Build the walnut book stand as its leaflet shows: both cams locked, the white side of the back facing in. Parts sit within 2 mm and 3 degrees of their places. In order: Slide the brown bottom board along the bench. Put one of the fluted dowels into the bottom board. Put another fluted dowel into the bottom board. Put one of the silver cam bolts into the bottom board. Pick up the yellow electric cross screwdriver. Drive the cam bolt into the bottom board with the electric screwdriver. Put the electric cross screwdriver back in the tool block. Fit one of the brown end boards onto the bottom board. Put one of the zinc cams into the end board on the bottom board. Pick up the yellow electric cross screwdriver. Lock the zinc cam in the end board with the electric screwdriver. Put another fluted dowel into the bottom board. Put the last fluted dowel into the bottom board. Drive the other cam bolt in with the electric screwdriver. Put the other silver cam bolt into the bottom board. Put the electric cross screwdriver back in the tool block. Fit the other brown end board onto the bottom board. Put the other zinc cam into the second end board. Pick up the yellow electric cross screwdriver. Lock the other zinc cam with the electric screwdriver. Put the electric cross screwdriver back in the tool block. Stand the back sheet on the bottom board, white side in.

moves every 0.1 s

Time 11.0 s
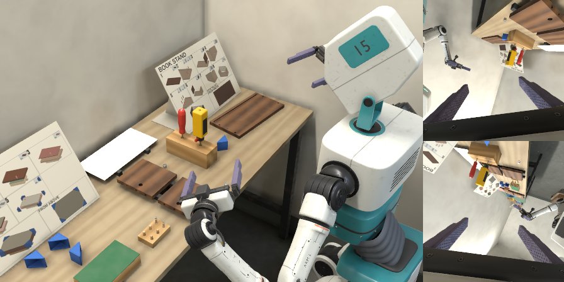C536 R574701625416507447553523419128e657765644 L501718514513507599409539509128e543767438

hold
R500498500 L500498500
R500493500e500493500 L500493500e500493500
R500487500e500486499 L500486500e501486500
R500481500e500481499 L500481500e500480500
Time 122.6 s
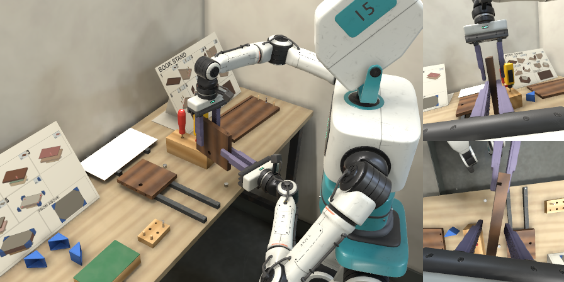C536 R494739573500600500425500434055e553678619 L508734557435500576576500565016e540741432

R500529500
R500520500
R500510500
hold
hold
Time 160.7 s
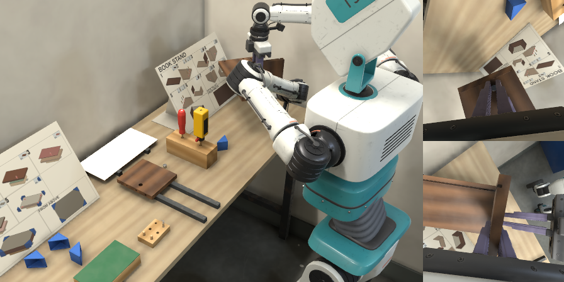C536 R539724649500600500528500404016e613658637 L543734646462548579408472472013e521664548

L499500503
L500500502501499500500
hold
hold
hold
L499499500500500500510
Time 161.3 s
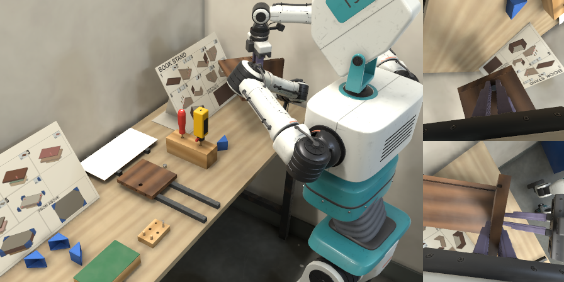C536 R539724649500600501528501404016e613658637 L543734647461547579408473472013e521665548

L499499500500500500506
hold
hold
L500500501
hold
L500499499
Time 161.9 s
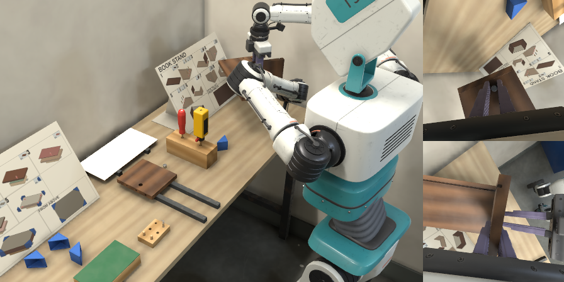C536 R539724649500600501528501404016e613658637 L542734647462548579408473472019e521665548

L501499495
L503499491
L503500490
L502499492
hold
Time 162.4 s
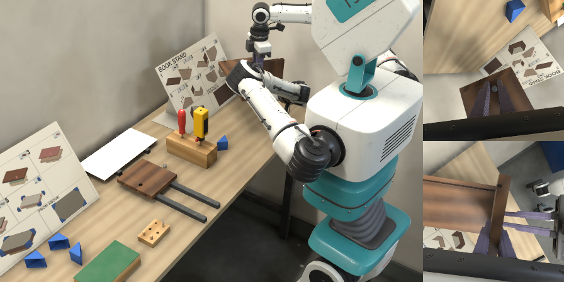C536 R539724649500600500528500404016e613658637 L544734643461547579408473472019e520664547

hold
L500500500500500500481
hold
hold
hold
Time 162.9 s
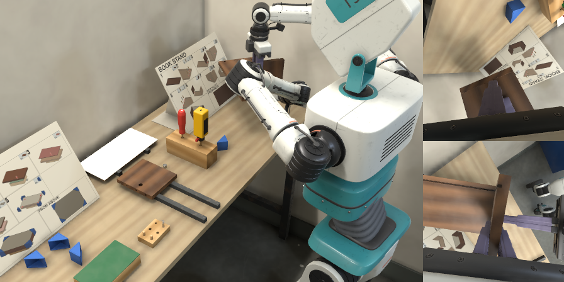C536 R539724649500600500528500404016e613658637 L544734643461547579408473472000e520664547

hold
L499499504
L498499508
L498500508
L498500506
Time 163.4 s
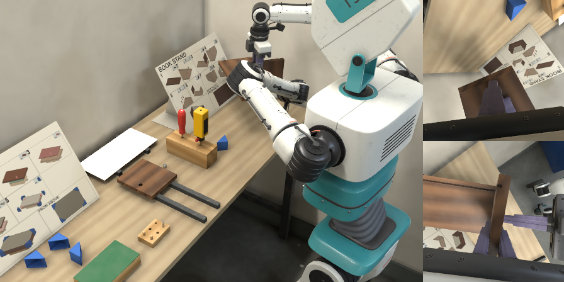C536 R539724649500600500528500404016e613658637 L543734646461548579408473472000e521665548

L498499505e499505501
L499499505e497509501
L498499504
hold
hold
hold
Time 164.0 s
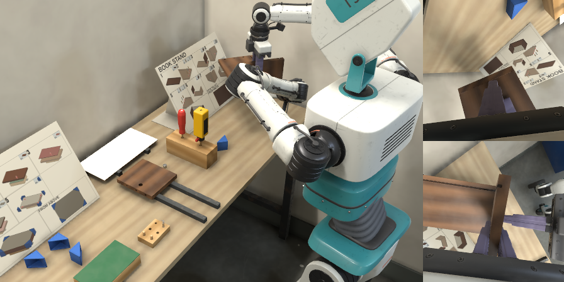C536 R539724650499600502528502404016e614657637 L543734647462548579408473472000e520667548

L503498485
L506498469501498498540
L502496465504492488540
L493493471507484478540
L485491479508479471540
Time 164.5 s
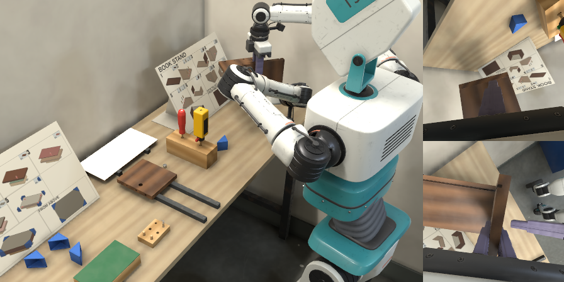C536 R539724649500600500528500404016e613658637 L543732634461550577409490460000e513667543

L481490485509476467540
L479490488510474467540
L479490489511472468540
L479489489511471469522
L478489489511471471500e487513489
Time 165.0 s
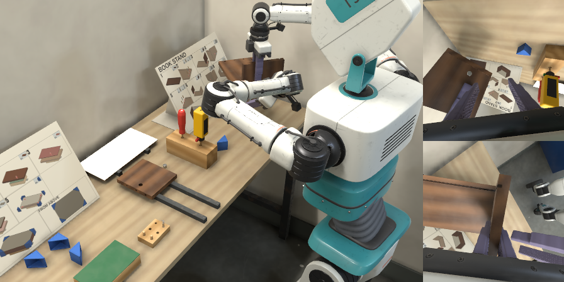C536 R539724649500600500528500404016e613658637 L532727627459561568451548427075e501676535

L478490489512470472500e489512490
L478492488512468473500e492515493
L479494488512468474500e494515494
L479495489512468475500
L479496489512468475500
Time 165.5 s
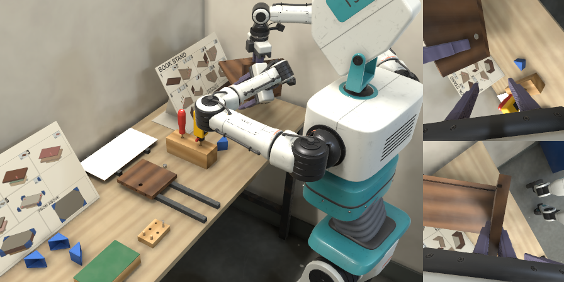C536 R539724649500600500528500404016e613658637 L520723621455569557527571436075e497683531

L479497489513467475500
L480500488513466475500
L480500489512466476500
L480502489512466477500
L480503489512466478500
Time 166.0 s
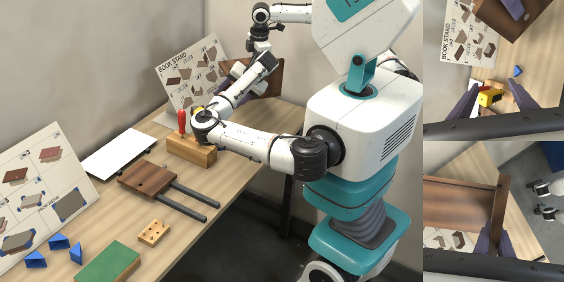C536 R539724649500600500528500404016e613658637 L509723615456578545584553490075e495693527

L479504488512464480500e499512496
L479504488512463481500e499508497
L480504488512463483500e497500496
L480504488511462484500e494490494
L480503489511461484500e493486493
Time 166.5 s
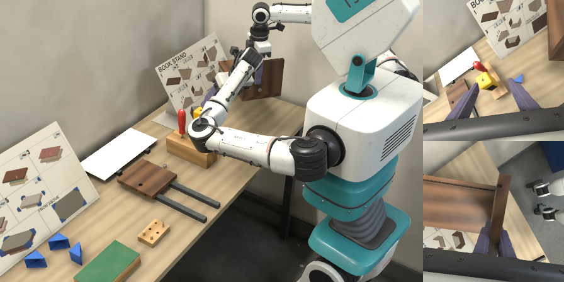C536 R539724649500600500528500404016e613658637 L497725609457584533579517559075e493695524

L481503489511464486500e494488494
L488501493507478492500e496494495
L496500497502492497500
hold
L501500500
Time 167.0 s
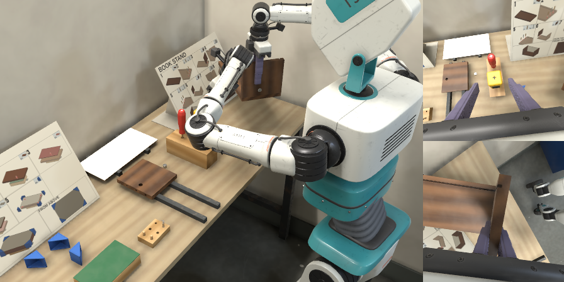C536 R539724649500600500528500404016e613658637 L492726606458587527554500584075e492692522

hold
hold
L496512503
L492525507
L490530508
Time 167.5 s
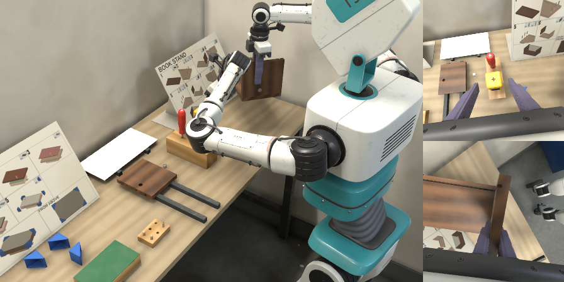C536 R539724649500600500528500404016e613658637 L490733608458587527554501584075e492695522

L491527509501500500500
L491524507
L491520506
L491518505
L492516505
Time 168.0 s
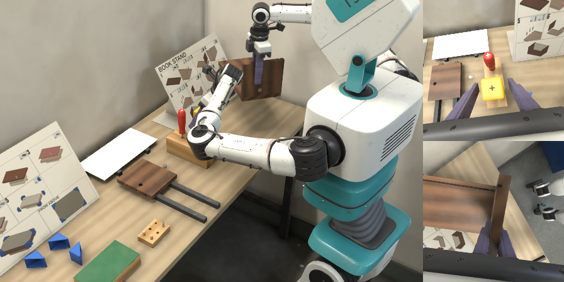C536 R539724649500600500528500404016e613658637 L484746612458587527554500584075e493701522

L496510503
L499503501
hold
L500499499500500500460
L500499499500500500460
L500499500500500500460
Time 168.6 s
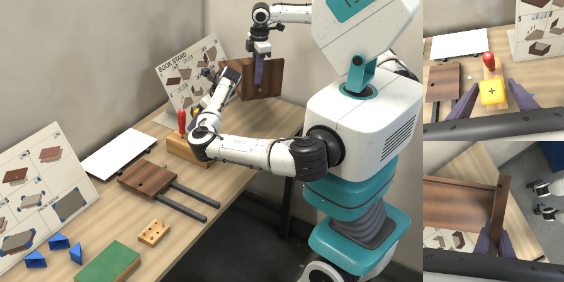C536 R539724649500600500528500404016e613658637 L484747612458587527555500584073e493702522

L500499500500500500460
L501499499500500500460
L501499499501500500490
L501499500501500500490
L501500500500500500490
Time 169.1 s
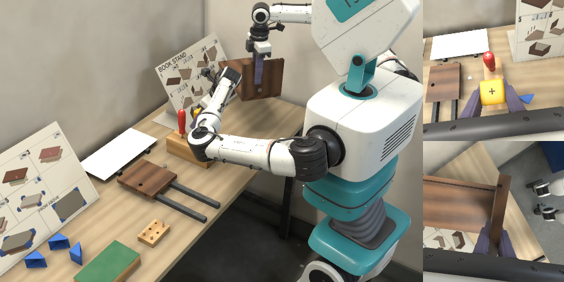C536 R539724649500600500528500404016e613658637 L483747612458586527554500584042e493702522

hold
hold
hold
hold
L500488500e498491501
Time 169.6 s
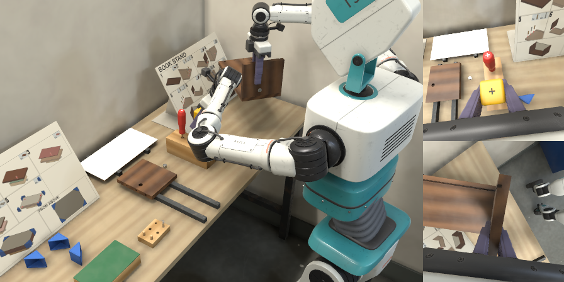C536 R539724649500600500528500404016e613658637 L483747612457586527554500584042e493702522

L500476500
L501466500
L501464499
L501461499
L500462499
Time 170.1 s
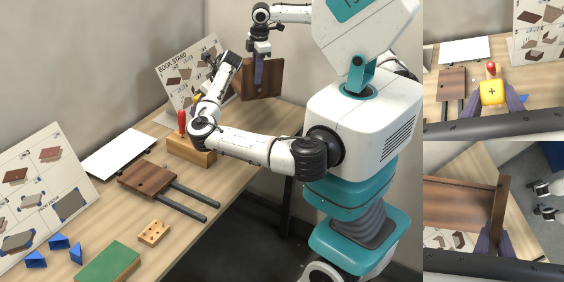C536 R539724649500600500528500404016e613658636 L484731612458587527555500584042e493694524

L500476499
hold
hold
hold
hold
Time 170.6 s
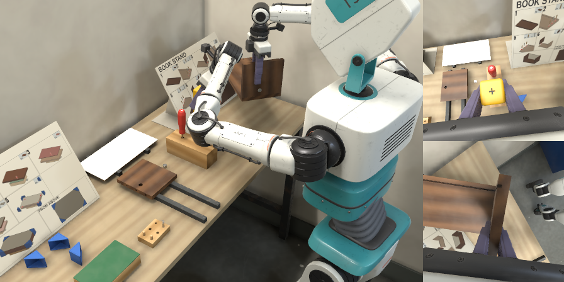C536 R539724649500600500528500404016e613658636 L484725612458586527554500584042e493691525

L512497494502513503500
L524497489503526505500e483507471
L530500485504532508500e481509463
L532503485504533510500e483510462
L533505485505533512500e486510462
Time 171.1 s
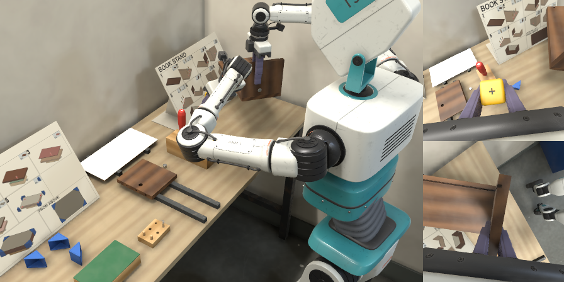C536 R539724649500600500528500404016e613658637 L495726607465579550585505553042e486695510

L533504485506532514500
L533503486507531516500
L534503488508529518500
L534503490509528520500
L535503493510527521500
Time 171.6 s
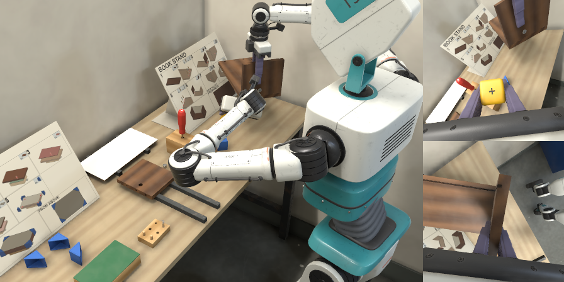C536 R539724649500600500528500404016e613658637 L514728601478561576594533502042e482701492

L536503496511526522500
L537503498511525522500
L538502501512524522500
L537502503513523523500e503509494
L537502506514522525500e504512499
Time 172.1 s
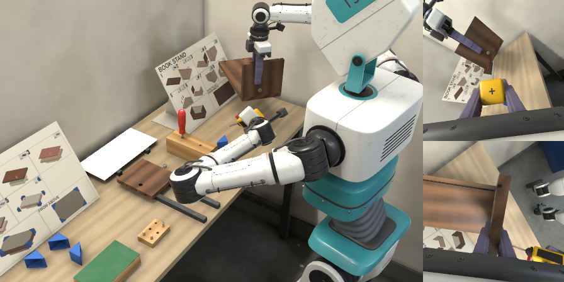C536 R539724649500600500528500404016e613658637 L534730601497536593565572474042e483708484

L538502508515520525500e507519503
L538502508517517526500e510524506
L537501507519514526500e512526508
L538501507521513526500e515528509
L536501506520511525500e515527508
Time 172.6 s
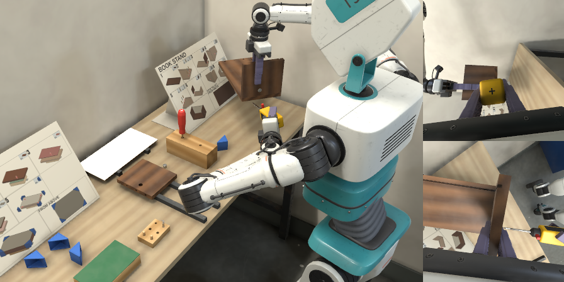C536 R539724649500600500528500404016e613658637 L554732606517507598514598490042e489721487

L522500503513506516500e510516505
hold
L500498499
hold
hold
hold
